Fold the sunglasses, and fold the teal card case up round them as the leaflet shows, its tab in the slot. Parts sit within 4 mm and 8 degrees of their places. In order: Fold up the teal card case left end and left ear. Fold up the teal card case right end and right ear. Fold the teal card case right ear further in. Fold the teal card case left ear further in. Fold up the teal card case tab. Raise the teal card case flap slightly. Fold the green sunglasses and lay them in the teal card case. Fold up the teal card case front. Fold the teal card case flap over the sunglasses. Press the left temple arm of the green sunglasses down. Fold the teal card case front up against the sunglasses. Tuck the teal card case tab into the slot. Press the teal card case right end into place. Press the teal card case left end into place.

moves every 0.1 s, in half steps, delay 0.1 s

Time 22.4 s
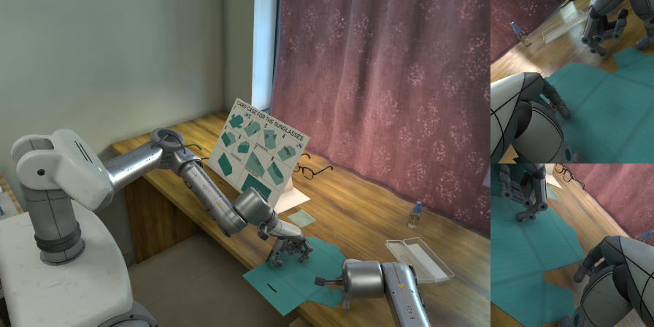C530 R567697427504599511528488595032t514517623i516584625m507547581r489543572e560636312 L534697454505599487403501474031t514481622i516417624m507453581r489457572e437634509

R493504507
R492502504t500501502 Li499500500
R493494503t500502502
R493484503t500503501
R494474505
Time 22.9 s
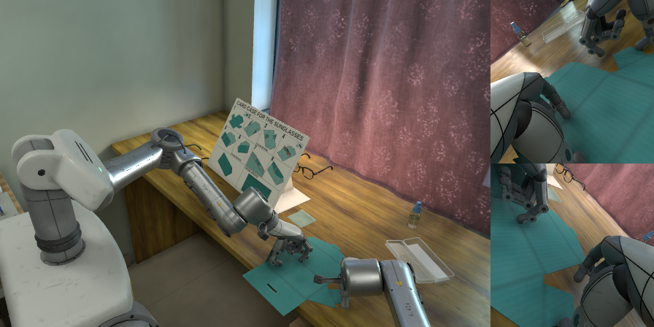C530 R567696428504599511528488595034t514516624i516584625m507547581r489543572e560636313 L534697454505599487403501474031t514482622i516417624m507453581r489457572e437634509

R491468506
R486462513t501504499 Li500500499
R481456521
R475456529
R472464534501504503500t501505499 Li500500501
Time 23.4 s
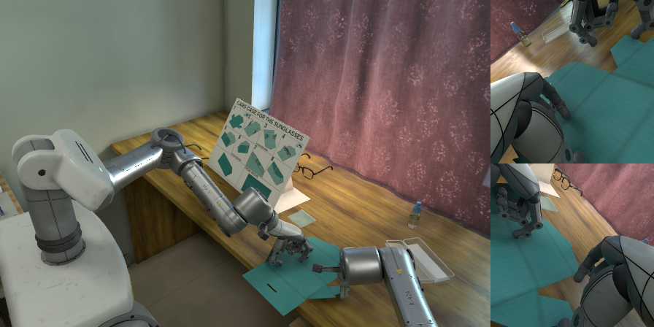C530 R565688430504599512528488595034t514515624i516584625m507547581r489543572e561632315 L534697454505599487403501474031t514482622i516417623m507453581r489457572e437634509

R470476540502514504500t501505499 Lt500499503
R469486542503524507500
R468502539505528511500t501504500 L499512502
R469514534509528516500
R470524523511526520500
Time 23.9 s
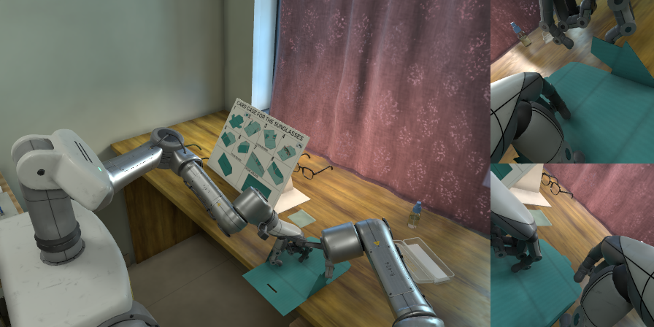C530 R557682440500599513542488590029t515520623i516584625m507547581r489543572e562630325 L534697454505599487403501474030t514481623i516417624m507453581r489457572e437634509

R471532514512524518500
R473540508509516511500t500499501 Lt500500502
R475542507505508506500
R484540506t500499500
R492534504t500499500
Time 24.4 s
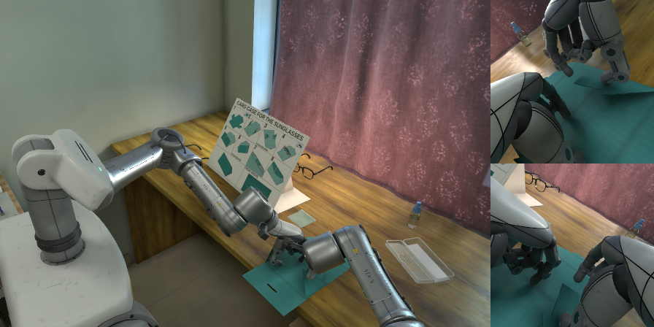C530 R550691444490597522559488580029t515520624i516584625m507547581r489543572e561639328 L534697454505599487403501474030t514481623i516417624m507453581r489457572e437634509

R499520502t500498500 Lt500500501
R500506500
hold
Rt500498501
Rt499497501
hold
Rt499497502
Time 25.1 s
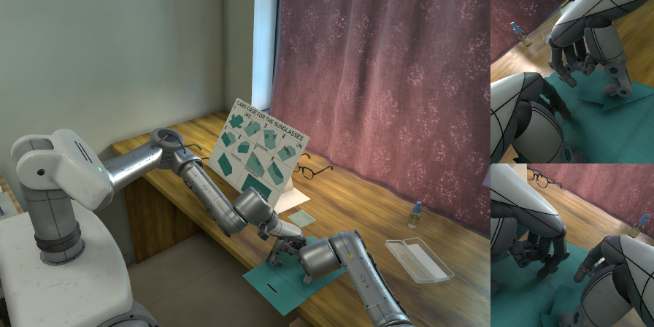C530 R549695445490597522559488580030t515520623i516584625m507547581r489543572e561641329 L534697454505599487403501474030t514482622i516417624m507453581r489457572e437634509

Li500499499
Rt499496502
Lt500500502
hold
R501502498t499495502
R502484497
R505460493 Li500501501
R510442485498500496500t500499500
R516438477496500495500t500502499
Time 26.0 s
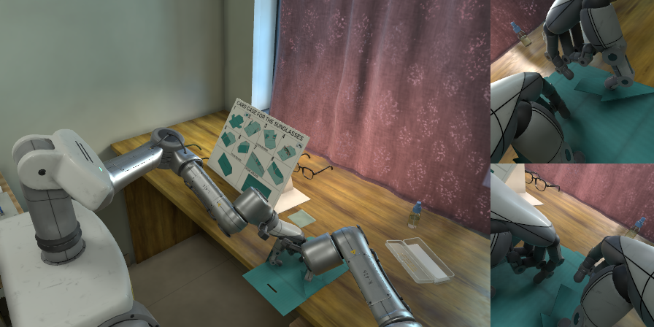C530 R550690444490597522559488580034t514515625i516584625m507547581r489543572e561639328 L534697454505599487403501474031t514482622i516417624m507453581r489457572e437634509

R513430475495496494500
R505430475492494494500
R501454484493496495500
hold
Lt500500503
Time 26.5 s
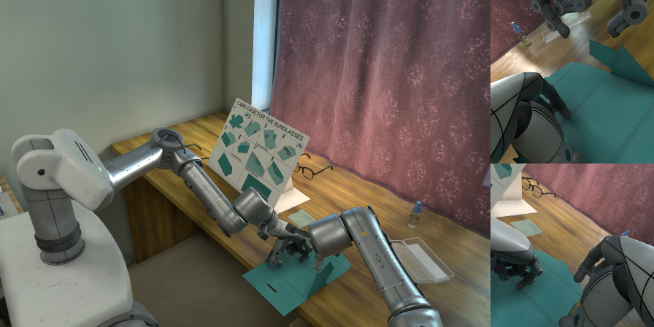C530 R552675438495598517557489582032t514517624i516584625m507547581r489543572e562627324 L534697454505599487403501474031t514482622i516417624m507453581r489457572e437634509

hold
hold
hold
R500498493501522498500i500499499 L497516501
R500498486504546498500t500503498i500496498 L497518501
R500496486507556497500t500502501i500498500m500500499r500500499 Lt500500502
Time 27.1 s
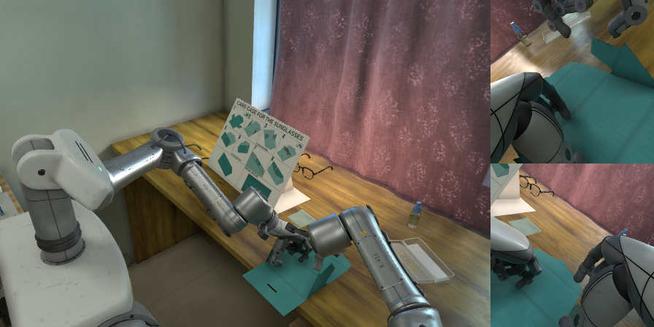C530 R553675438496598517561489578032t514517624i516584625m507547581r489543572e562627324 L534697454505599487403501474030t514482623i516417624m507453581r489457572e437634509

R502496487505558496500t500509499i501492498m500500497r500500497
R502496487505558496500t500501499i500497500m500500499r500500499
R500498486505558496500t500501498i500497500m500500501r500500501 Lt500501502
R500498486505558496500t500500499
R500498486503554495500t500503500i500499500 Li500499500
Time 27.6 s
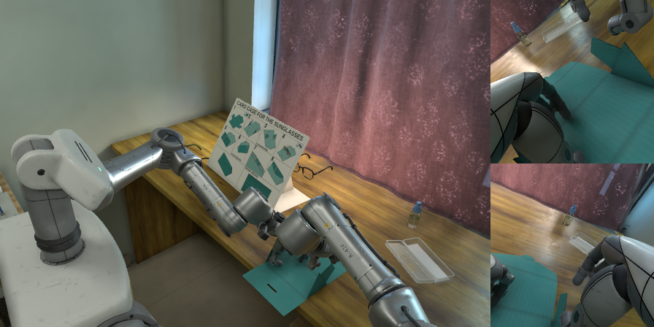C530 R553674434508597522592484537024t515522622i517577623m507547579r489543570e562627334 L534697454505599487403501474030t514481623i516417624m507453581r489457572e437634509

R498498492502534497500t500502500i500497499e497492539
Rt500506499i501493498m500500497r500500497
Rt500500501i500500501m501500500r501500500 Li500499500
Rt500500501i500503501m500500501r500500501
hold
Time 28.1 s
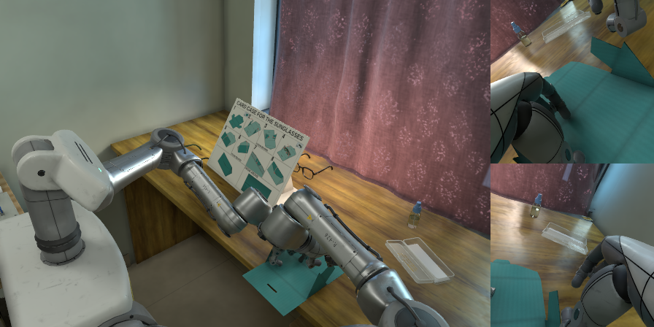C530 R554674432516596522598482512017t516526622i518573623m507547578r489543570e561626341 L534697454505599487403501474030t514481622i516417624m507453581r489457572e437635509

Ri500501500 Lt500501503
hold
R503500499
Lt500502503
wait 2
R498526499498502499500
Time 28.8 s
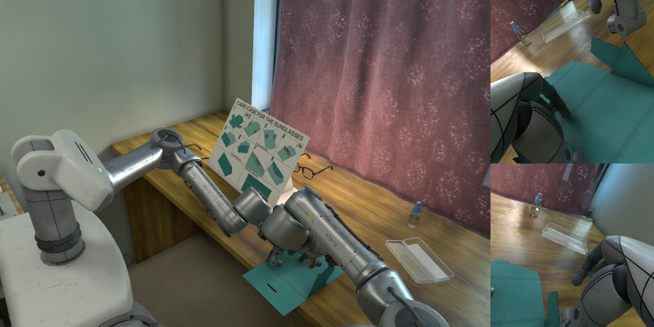C530 R554674432516596521598481512020t515525623i517576624m507547580r489543571e561626341 L534697454505599487403501474030t514481622i516417624m507453581r489457572e437634509

R498550499
R499560502
R500556500501498498500
R497536501501486498500
R497514501500472500500
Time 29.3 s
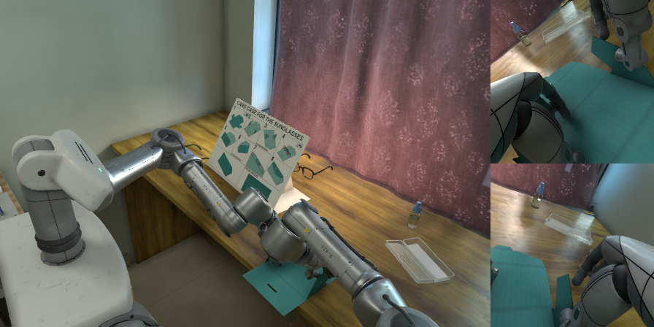C530 R554686432517596521597481512020t515525623i517576624m507547580r489543571e561632342 L534697454505599487403501474031t514481622i516417624m507453581r489457572e437634509

R498500503502466501500 Lt499502504
R498498503502464501500
R498498503500464500500
R497498505500464500500
R495498507500464500500t500501499
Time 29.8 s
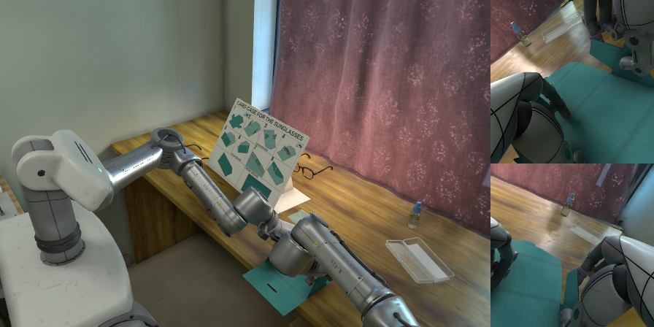C530 R553687433510596524590480539020t515525623i517576624m507547580r489543571e562631332 L534697454505599487403501474030t514481623i516417624m507453581r489457572e437634509

R497498505500464500500 Lt499503503
R497498505498464499500
R494498505497464498500
R492498504495464497500
R491498503495464497500 Lt499503502
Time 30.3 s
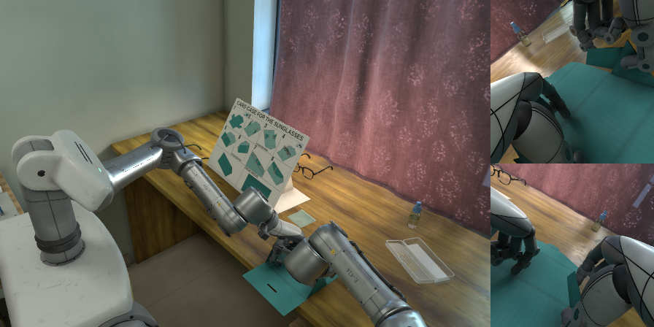C530 R551687434503597525572480567020t516525622i517576624m507547580r489543571e562628324 L534697454504599487403501474031t514481623i516417624m507453581r489457572e437634509

R489500502495464497500
R486500500494464498500
R479502495494472501500
R475504490494480501500
R471508485493488503500
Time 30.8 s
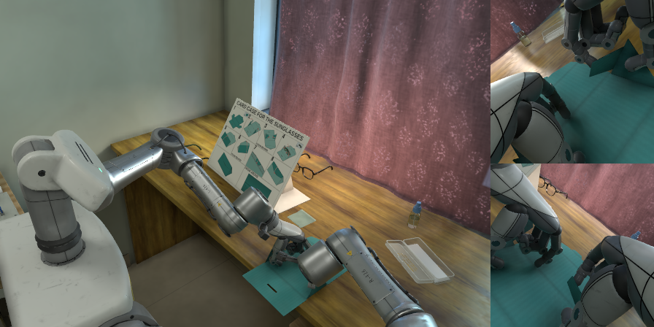C530 R548688434499598520547483586020t516526622i517576624m507547580r489543571e562623321 L534697454504599487403501474031t514482623i516417624m507453581r489457572e438634509

R473510483491496503500
R479510481487496501500
R488508479486494495500i499499499
R495506479487496491500
R497506483492500490500
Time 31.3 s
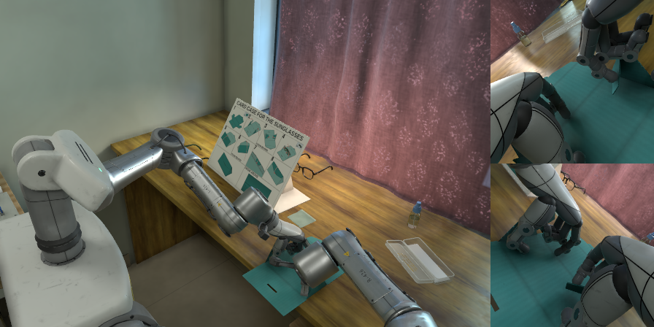C530 R542690429498599510541491591020t516526622i517576624m507547580r489543571e562622321 L534697454504599487403501474031t514482623i516417624m507453581r489457572e438634509

R498504492496500492500
hold
hold
Lt499502503
R498500499
R499498502502500501500
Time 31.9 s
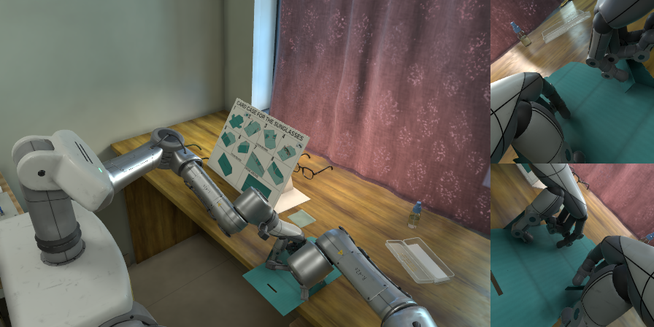C530 R542691427503600506540493591020t516526622i517576623m507547580r489543572e562621322 L534697454504599487403501474031t514482623i516417624m507453581r489457572e438634509

R500492510505502506500
R502484521509504511500
R506472526509504511500
R509460526509502508500
R511440520i500500501
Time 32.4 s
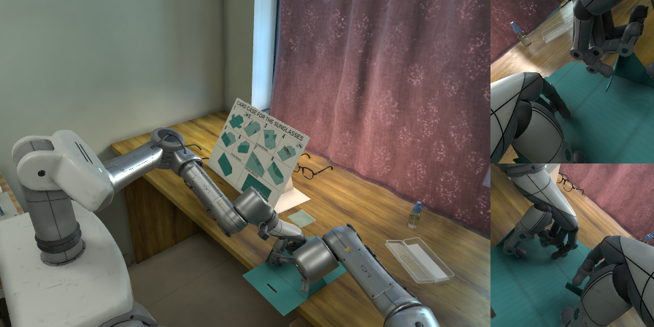C530 R542687431497599512542490590019t516526622i517576623m507547580r489543572e562621322 L534697454504599487403501474031t514482623i516417624m507453581r489457572e437634509

R513430514
R505452506
R502482501
R500498500
hold
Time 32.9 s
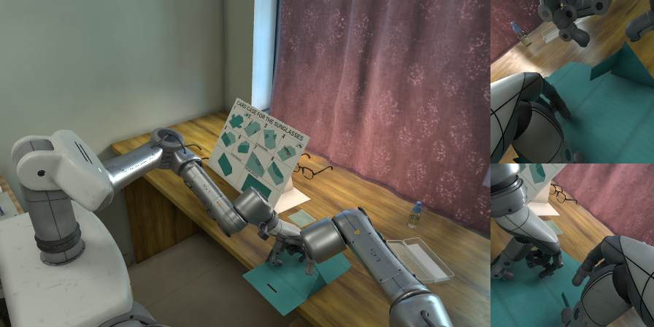C530 R544675434496599514543489590020t516526622i517576624m507547580r489543572e561615322 L534697454504599487403501474031t514482623i516417624m507453581r489457572e437634509

L497514501t499505505i500499502
L497496501i500498502
L497472501t499506505
L497436501t499506502
R491498499t500498500i500501499 L497402501501498498500t500500498i500501500e498434503
R468502500497498508500t499496500i499504499 L493406503502488497500t501494497i500504499m500500499r500500499e499436502
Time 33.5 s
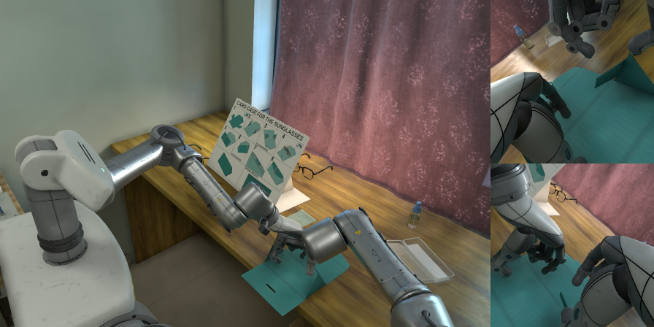C530 R545676434495599514543490590020t516526622i517576624m507547580r489543572e561615322 L534691454505599487404501474037t513487628i516415626m507453581r489457572e437630510

R446512501494496515500t500498501i500501500 L490430510503476495500t501497497i500502499
R437530503492496519500t499496500i499503500 L487462515503462492500t500497498
R444546503493496514500t499495500i499504500 L486484517504450491500t500495500i501505499m500500499r500500499
R466570501496498509500 L485494519504444491500t500501500i500500498m500500501r500500501
R487582498i500502500 L485496519506442492500t500499498i500502499m500500501r500500501e534510487
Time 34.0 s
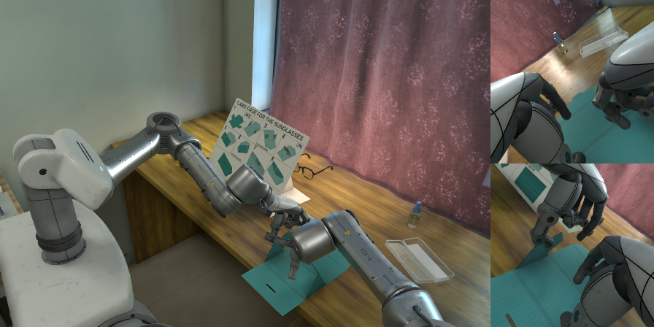C530 R532682434484598508541499591027t515521622i517581623m507547580r489543572e562619327 L532675458513599492414507449029t514481624i517418625m507453579r489457571e437622510

R497568498 L485498519507442490500t500498498i500502500e538510480
R498542499 L484498516507442490500i501505500e544512479
R498530499 L483500517506442492500t501497499e544510475
R498524499e499512504 L486498517507446493500i500502500e544484475
R498514499e499510504 L490498510505466496500t501498500e532480478
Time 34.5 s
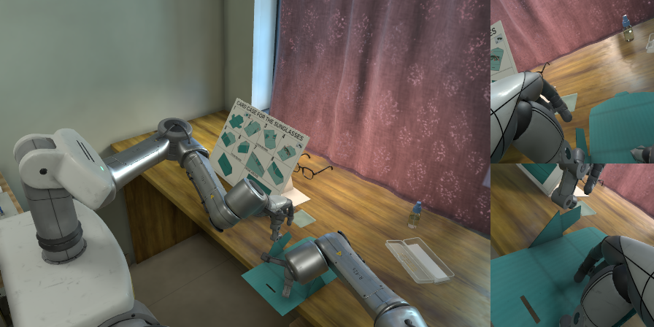C530 R531697434482598508541500591030t514518622i517583623m507547580r489543572e562628329 L528674463523597505453516413024t515478622i517423623m507453580r489457572e446624505

Lt500499500i500502500e513492492
Rt500501502i500500501 L499502502502498501500t500495499i501506498m500500498r500500498
Lt500498500i500499500m500500499r500500499
Ri500501502 L499504502m500500501r500500501
Rt500501503 L496524502m500500501r500500501
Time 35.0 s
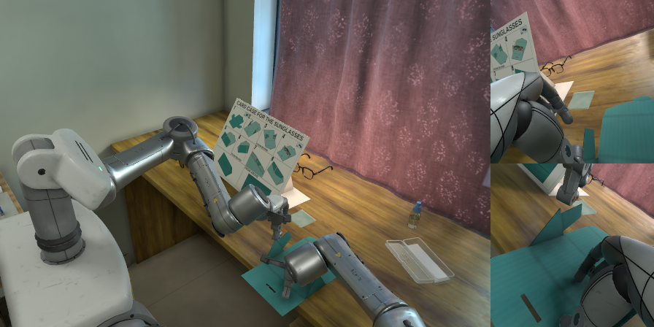C530 R531698434482598508541500591031t514518621i517583623m507547580r489543572e562628329 L527674465524596512467519408018t516474622i518427623m507453579r489457570e450622503

Ri499501502 L493550503i500499500e502528501
L494562501e504534498
L498558499500502500500
L501536498500514500500
L501512498500528500500
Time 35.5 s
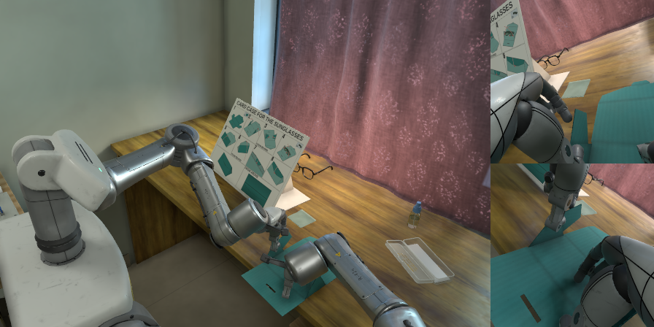C530 R531697434482598508540500591030t514518622i516583624m507547580r489543572e562628329 L526686465524596512467519408020t516475622i517424623m507453580r489457571e450629503

L500500500498534499500
Rt500501502 L501498498498536499500e460488523
L504498498500536500500
L503498495500536500500
L503498495500536500500e466488518
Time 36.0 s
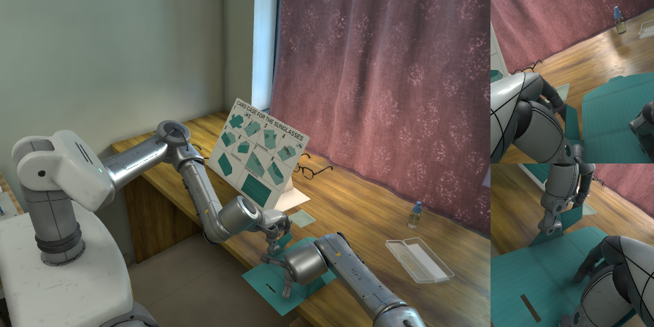C530 R531697434482598508540500591030t514518622i516583624m507547580r489543572e562628329 L528688464526596504441520422021t516475622i517424623m507453580r489457571e442627508

L503498495500536500500i500501500
L505496493502536501500
Ri500502501 L502498494503536502500
L501498491503536502500e477482508
L500500490502536504500
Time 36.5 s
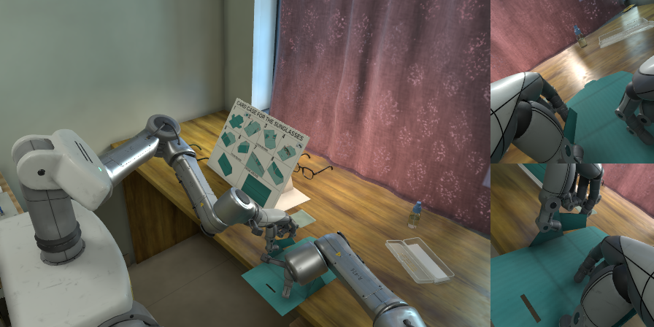C530 R531697434482598508540500591030t514518622i516582624m507547580r489543572e562628329 L529687462525597498418520446020t516475622i517424623m507453580r489457571e434624511

L498500489504536505500
L496502488504534505500
L493502483501528506500
Ri499502500 L488504479498520506500
L480508476500510507500
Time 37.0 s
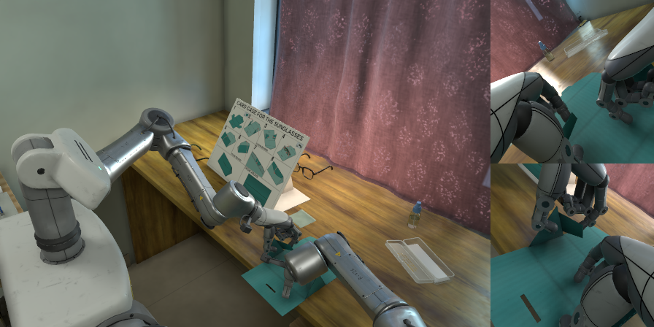C530 R531697434482598508541500591030t514518622i516583624m507547580r489543572e562628329 L528688459519598494405517474020t516475622i517424623m507453580r489457571e430620513

L474510477499504509500
L474510485502504511500e508480496
L477508494508506513500i500500501
L480504498512504511500
L483504500513502506500i500501500
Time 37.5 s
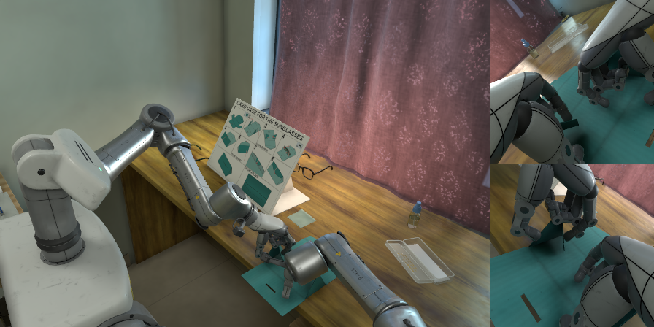C530 R531697434482598507540500591030t514519622i516583623m507547580r489543572e562628329 L521691454510599496402509481020t516475622i517424624m507453580r489457571e431616512

L490502500508500503500
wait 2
Ri500502501
hold
L500500500
L510494500493498495500i500501499
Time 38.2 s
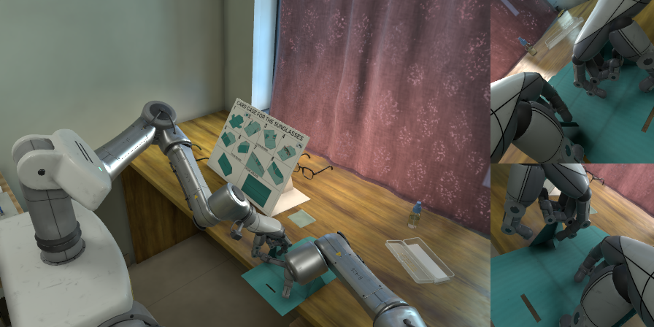C530 R531697434482598507540500591030t514519622i516583623m507547580r489543572e562628329 L519691455507600501402507482020t516475622i517424624m507453580r489456572e432614511

L521486498488496492500
Ri499502501 L526472501488496492500
L525460505490498493500
Rt500500503 L522440508493498495500
L515430510i500499500e491444496
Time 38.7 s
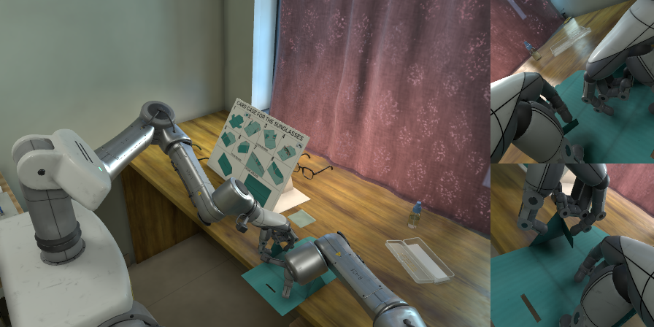C530 R531697434482598508541500591030t514519622i516583624m507547580r489543572e562628329 L524686454512599494403510479020t516475622i517425623m507453580r489457571e431614512

L507450505
hold
Rt500499502
hold
hold
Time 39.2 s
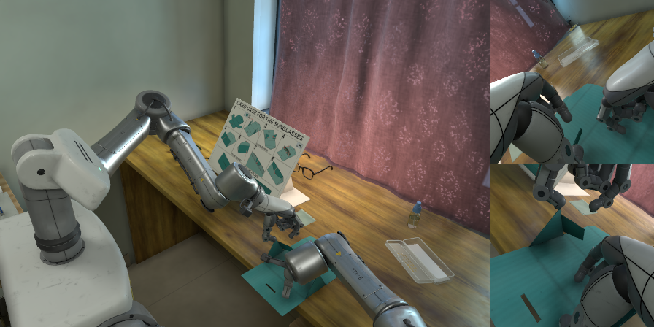C530 R531697434482598507540500591030t514519623i516583624m507547580r489543572e562628329 L526676456513599493403511478020t516475622i517424623m507453580r489457571e430606511

hold
L499500502
L501502503
hold
L500500500
Ri500501501
hold
R498506499t499496504i500504503
R498488499
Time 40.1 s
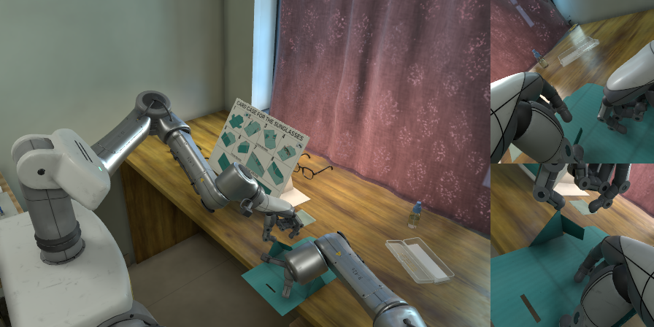C530 R531697434482598507541500591030t514519623i516583624m507547580r489543572e562628329 L527676456513599493403511478020t516475622i517424623m507453580r489457571e430606511

R498458499i500504503 L507498505497500501500
R498422499i500501500 L516496511494500501500
R505408506500502500500t500502499i500498500 L537496528488496504500t500502500i500498500
R517420517496504502500t501507497i501494499m500500498r500500498 L561498545478494507500
R537446538494508505500t501503496i500497497m501500500r500500499 L581500559473494508500t499503500i499497500e536490483
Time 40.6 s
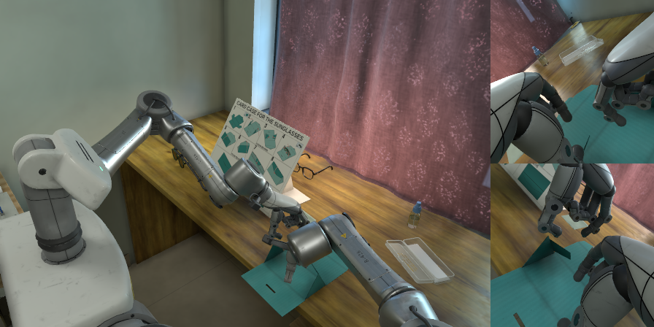C530 R532682435482598508542501591033t514517626i516586627m507547580r489543571e562620328 L533676460510598486403506476022t515476622i517423623m507453580r489457571e431606511

R559474558493514507500t500501500i500497500m501500500 L586500562473492508500e548486477
R573492570490518508500t500507500i501492499m500500498r500500498 L575510554478492504500t500502500e549500478
R576496572490520508500t500499499i500499498m499500501r500500501 L554532538484494501500
R574496573491522506500t500500498i500500498 L531560522492496502500t500501500
R574496573491522506500t500499498i500502499 L512584508497498501500
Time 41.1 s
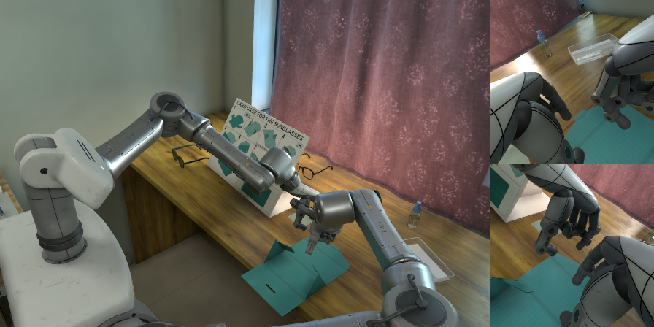C530 R549676452475597502554512583025t515522623i517579624m507547579r489543570e561618341 L552681472505594466405495471026t515478622i517420623m507453580r489457571e441605506

R572506569488520506500t500502499i500498500 L501584503
R567520565485518504500t499500500i500497499 L497562501
R554542552482514505500t500505499i501492498m500500497r500500497 L497540498
R539566539479510502500t500501500i500500501m500500499r500500501 L498532496
R525576524482506502500i499502501m500500501r500500501 L497526498i500499501e511518495
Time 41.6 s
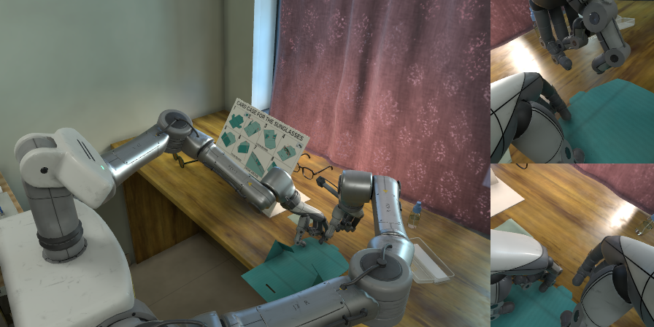C530 R566682468468594492564528571021t515524622i517574622m506547579r489543570e555622365 L553697473506594466405495470026t515479622i517421622m507453580r489457571e444618506

R512568511 L495524497
R504548501i500501500m500500501 Li499498503
Li499497503
R501506498 Li499497504
R501500498 Lt500499502i499496504
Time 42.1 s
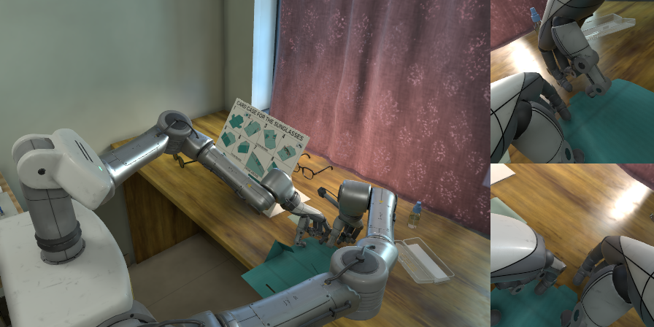C530 R568694470467594487565533568023t515523622i517578624m506547580r489543571e550629375 L553697473507594466405496470026t515480621i517422621m507453580r489457571e444619506

hold
Li499495505
Lt500499502i499494505
R501508496
R500514493498500499500 Li498493504
R498512492 Lt500499501
R495504494 Li498492504
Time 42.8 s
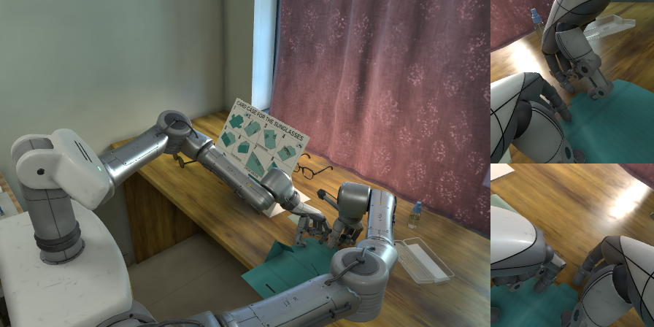C530 R569696469468594486565532568023t515523622i517578624m506547580r489543571e550630374 L553697473507594466405497470026t515479623i517422623m507453580r489457571e444619506

R493502493
R493502493i500501500 Li498491504
R495502494
R493504495 Li498490504
R495504497i500499500
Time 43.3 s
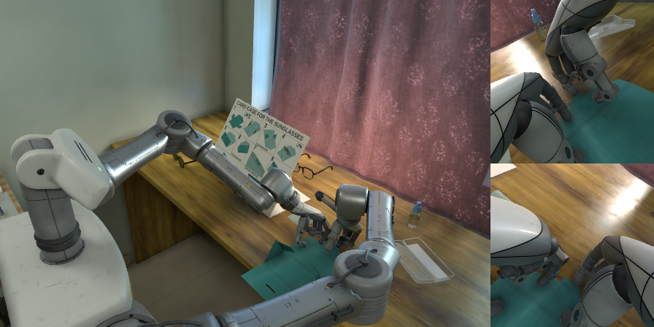C530 R567696468468594487566532568024t515523622i517579623m506547580r489543571e551630372 L553697473507594466405497470026t515479623i517422623m507453580r489457571e444619506

Lt500499500i498489504
R497500498i500497500
R498496499 Li498488504
R498494499i500496500
R498492499i500495500
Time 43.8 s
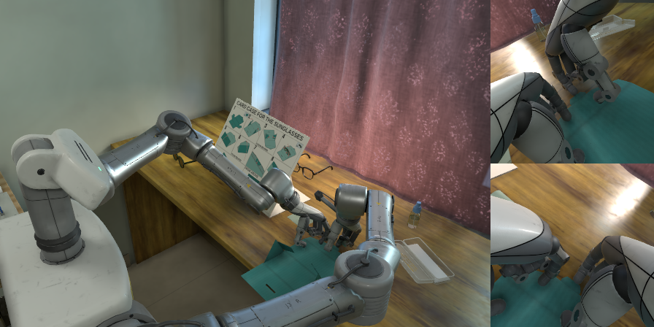C530 R567695468468594486566532568025t515523622i516581624m506547580r489543571e551629372 L553697473508594466405497470026t515479622i517422623m507453580r489457571e444619506

R498492496i501494500 Li498487505
R496494495i501494499
R495496497i501493498 Li497486505
R493498495i501492498
R493500493502500501500i501491498 Li497485505
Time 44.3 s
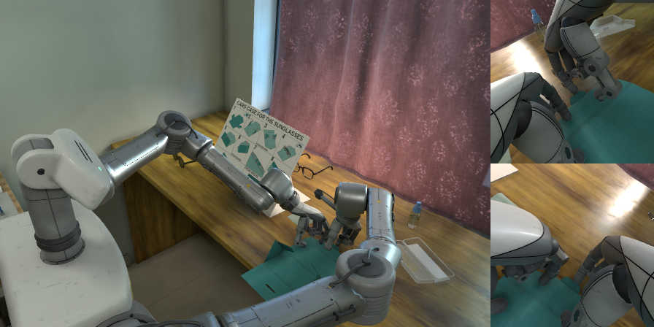C530 R566694467468594487566532568025t515523622i516581624m506547580r489543571e552628371 L553697473508594466405497470026t515479622i517422623m507453580r489457571e444619506

R491504492504498501500 Lt500498501
R493508493507498500500i501495499 Li497484504
R496508492511498498500i500499500 Lt500499500
R496508492514496497500i500501500 Li497484504
R494510491517496497500i499502501
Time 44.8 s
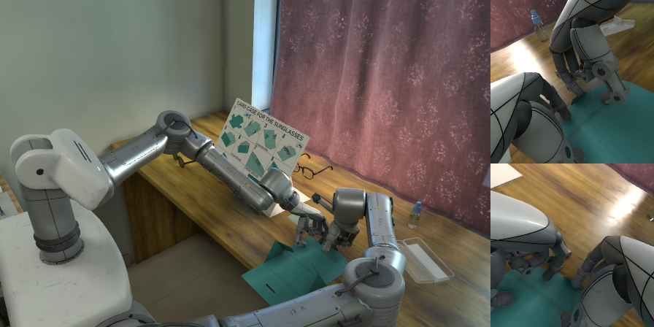C530 R565694466470595493565526571021t515523622i518572622m506547580r489543571e554629366 L553697473508594466405497470025t515478622i517421623m507453580r489457571e444619506

R494512491517496497500i499503502
R494512491516494499500i499505502 Li497484504
R497510493514496500500i499506502
R498508496512496501500i499507502 Lt500501500
Ri499506502 Li497483504
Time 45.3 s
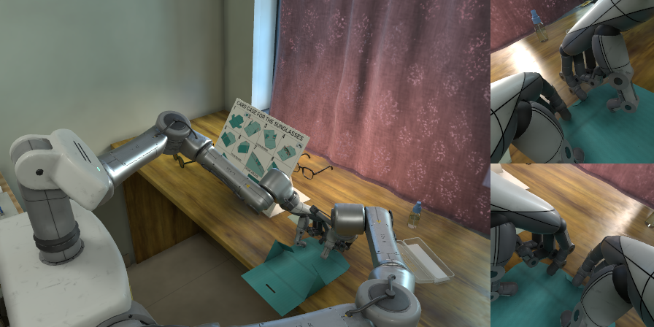C530 R563696464472596506563514577022t515523622i517576623m506547580r489543571e557631357 L553697473508594467405498470025t515478622i517421623m507453580r489457571e444620506

hold
R500502500500500500500
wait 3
Ri499502500 Lt500501501
hold
Ri500501500 Li497482504
hold
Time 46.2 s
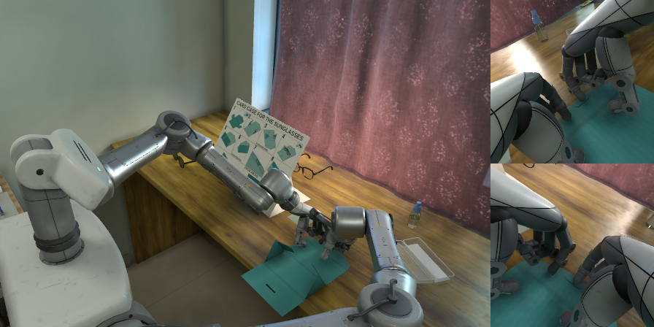C530 R563696464473596507562512577024t515523622i517579624m506547580r489543571e558632355 L553697473508594467405497470025t515478622i517421623m507453580r489457571e444620506

hold
Lt500502500
hold
Ri499500500 Lt500502501
hold
R502500501
R502492501 Lt500502501
R503482499 Li497481504
R504468501i500499500
R505460503
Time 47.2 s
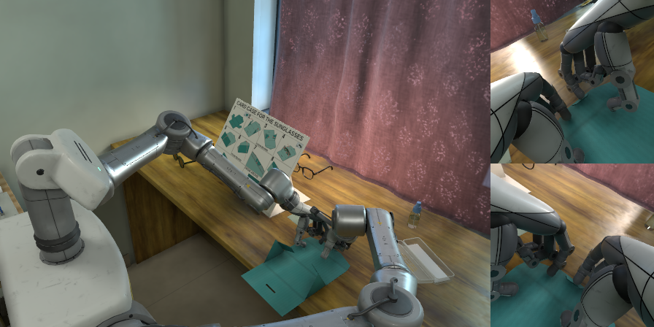C530 R563694464473596507562512577024t515523622i517579624m506547580r489543571e558630355 L553697473508594466405497470026t515478622i517421623m507453580r489457571e444620506

R504472505 Lt500503501
hold
hold
hold
hold
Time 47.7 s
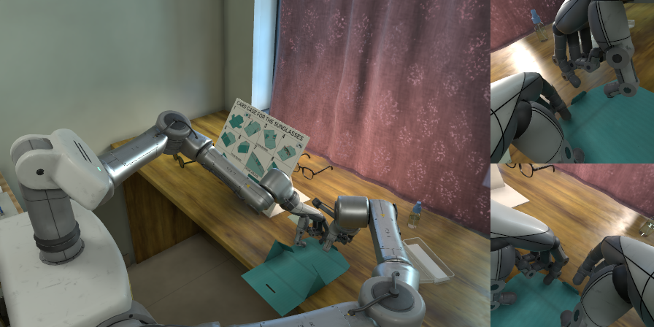C530 R564689465473596507562512577023t515523622i517578624m506547580r489543571e558629355 L553697473508594466405497470026t515478622i517421623m507453580r489457571e444620506

hold
R501502498
hold
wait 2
R507500500494502501500 L497506498t499505501i497479504
R514498500489502502500 L498488496t499506501
